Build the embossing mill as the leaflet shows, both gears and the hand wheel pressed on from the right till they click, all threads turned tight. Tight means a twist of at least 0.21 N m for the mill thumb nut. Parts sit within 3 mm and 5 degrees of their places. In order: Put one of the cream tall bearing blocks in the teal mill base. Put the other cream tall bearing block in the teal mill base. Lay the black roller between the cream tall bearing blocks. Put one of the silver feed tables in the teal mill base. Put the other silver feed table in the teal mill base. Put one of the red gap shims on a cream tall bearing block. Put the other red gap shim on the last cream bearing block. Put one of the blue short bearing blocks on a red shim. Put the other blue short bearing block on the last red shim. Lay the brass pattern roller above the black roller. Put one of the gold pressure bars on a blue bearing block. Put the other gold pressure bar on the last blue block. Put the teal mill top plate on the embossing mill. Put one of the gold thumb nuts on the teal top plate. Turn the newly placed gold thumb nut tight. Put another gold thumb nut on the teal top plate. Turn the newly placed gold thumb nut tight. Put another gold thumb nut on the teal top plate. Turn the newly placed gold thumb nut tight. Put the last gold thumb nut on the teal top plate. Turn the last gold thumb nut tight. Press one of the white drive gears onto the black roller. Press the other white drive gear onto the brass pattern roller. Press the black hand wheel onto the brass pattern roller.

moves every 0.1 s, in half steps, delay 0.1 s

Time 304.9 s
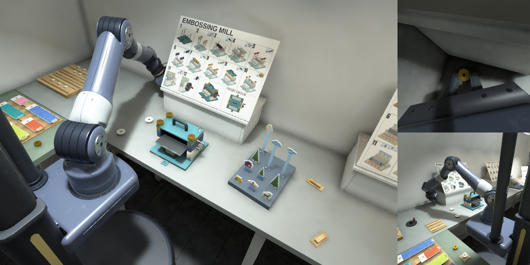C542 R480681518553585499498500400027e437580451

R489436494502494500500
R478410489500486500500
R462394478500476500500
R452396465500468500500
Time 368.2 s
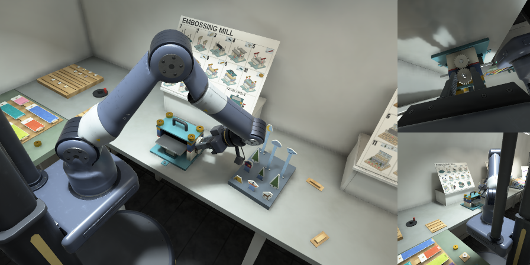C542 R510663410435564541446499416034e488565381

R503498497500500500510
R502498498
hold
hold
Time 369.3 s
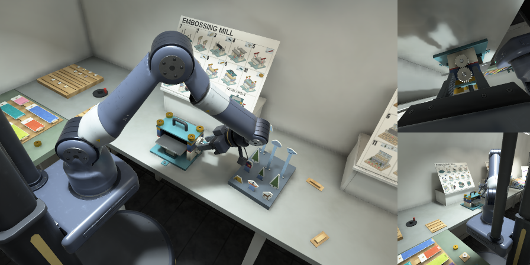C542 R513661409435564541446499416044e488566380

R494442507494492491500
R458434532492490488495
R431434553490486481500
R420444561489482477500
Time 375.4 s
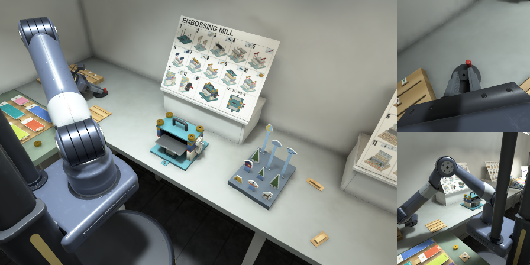C542 R387679516564565541554500416023e382581440

R503464497500502502500
R508434491497504505500
R518412483494508509500
R533398468493512513500
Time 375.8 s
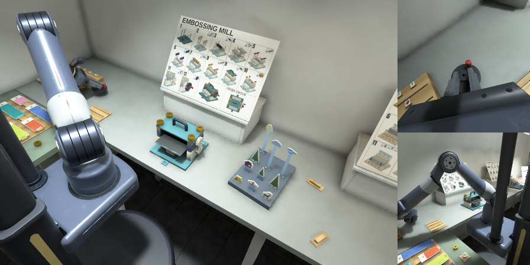C542 R388669515563567539553500415023e384576438

R548396455491514514500
R561404445490516518500
R571414437490516520500
R578424431489518522500
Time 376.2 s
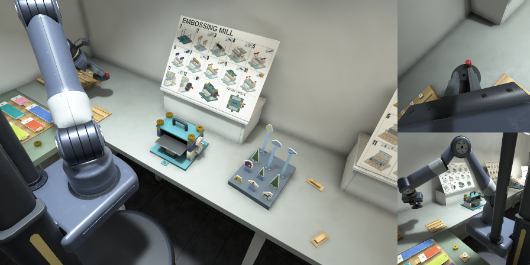C542 R399647505558577528543500410023e396559426

R581432425489520522500
R586442422491520525500
R589452421490522527500
R591458419492522529500
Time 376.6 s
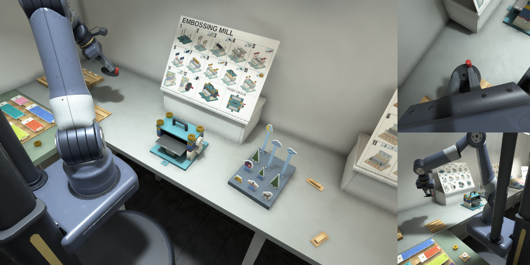C542 R417633489545588515530500405023e411546409

R591464419492522529500
R591470417494522529500
R593474418496524530500
R594480416496524530500
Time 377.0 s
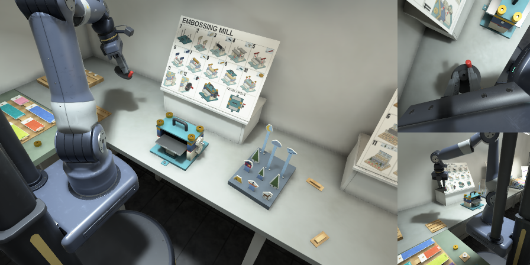C542 R437626472526597504514501401023e422540392

R593486418496524530500
R595490418500524531500
R595494418500524531500
R594500422502522531500
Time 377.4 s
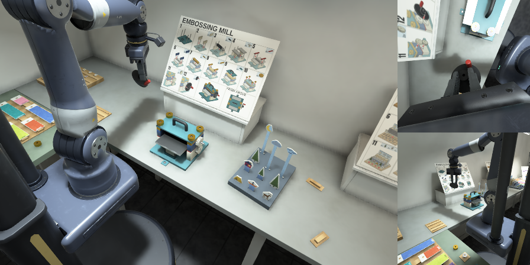C542 R458623454502600501495501400023e425539380

R594504424502522531500
R594510424504522529500
R596516422504522528500
R596520422504522528500
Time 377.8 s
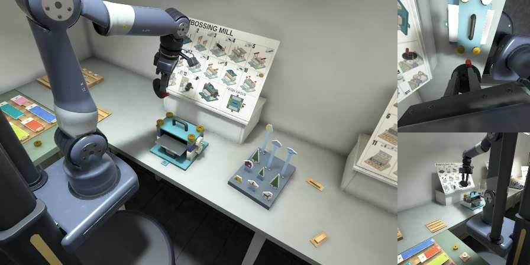C542 R478624437479598505479501402023e429539381

R596526424507520526500
R595534426507520526500
R593542428507520524500
R591552429508518522500
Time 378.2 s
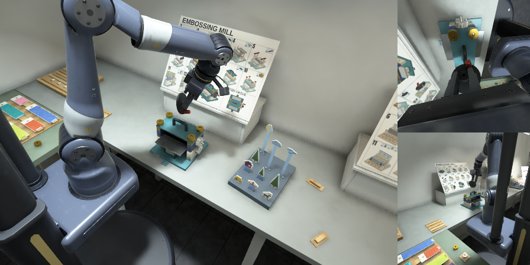C542 R499630421461591515463500407023e446542385

R586560432510516521500
R581574438510516519500
R571584446508514518500
R549592461505512513500
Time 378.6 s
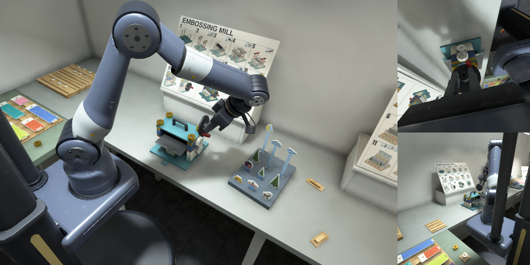C542 R517644407450582528452501412023e470552382

R527592477504510509500
R506570493505506507500
R493542503503504505500
R493520505
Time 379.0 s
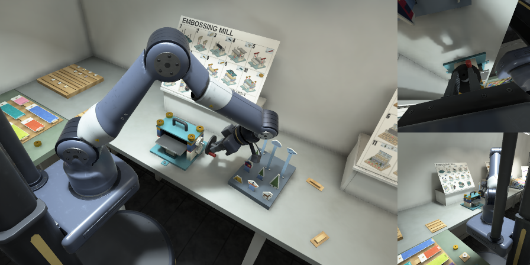C542 R522661403446577534446500416023e486564379

hold
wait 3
R498498500
R496498501
hold
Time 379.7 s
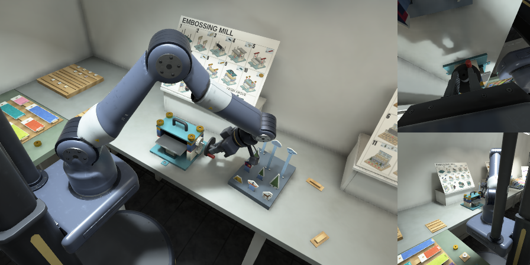C542 R521663403446577535446500416023e487564379

R498500500
hold
hold
R498498500
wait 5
R498500502
R493500505
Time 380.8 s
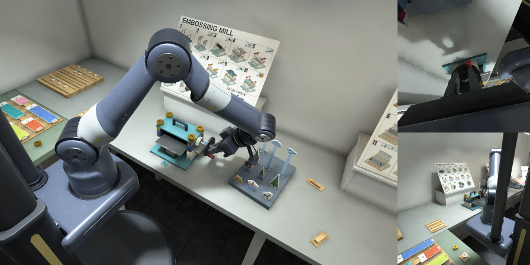C542 R521663403446577535446500416023e486564379

R491498506
R489498504
R489500504
R489500506
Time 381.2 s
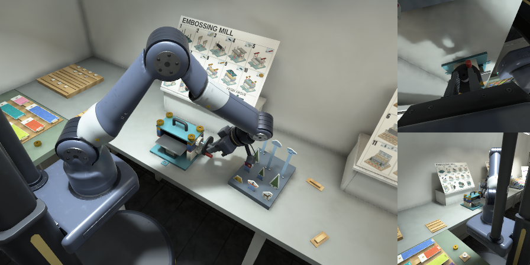C542 R519663404446577535446500416023e486563380

R491498506
R491498506
R491500506
R491500506
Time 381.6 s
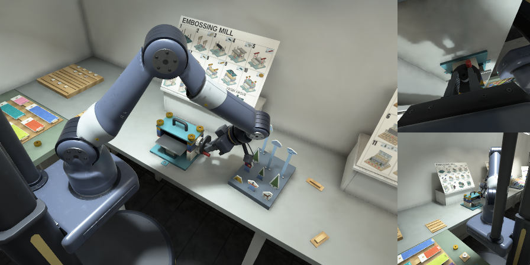C542 R517663406446577535446500416023e485563380

R491498506
R489498506
R489498506
R489500506
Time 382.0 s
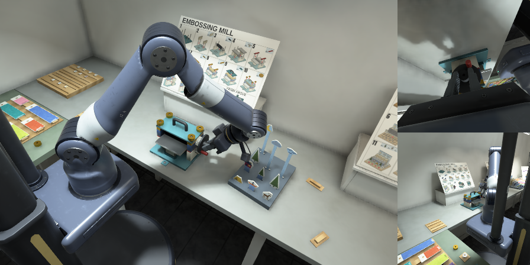C542 R515663407446577535446500416023e483562381

R491500504
R491498504
R491498506
hold
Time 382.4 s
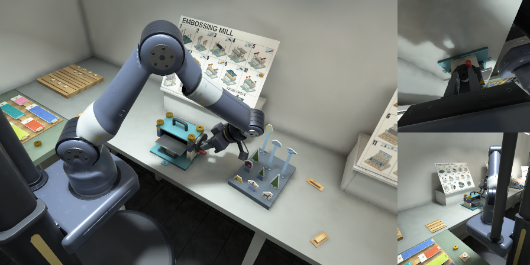C542 R514663408446577535446500416023e482561381

hold
R498500498
R505500495
R508500493
hold
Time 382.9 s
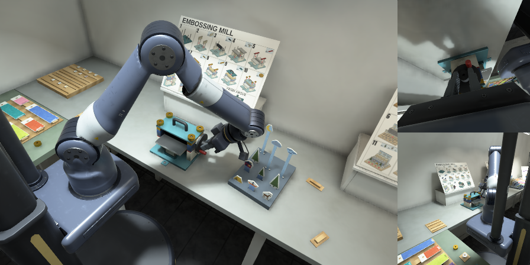C542 R514663408446577535446500416022e483561381

hold
R503498497498500500510
R502498498
hold
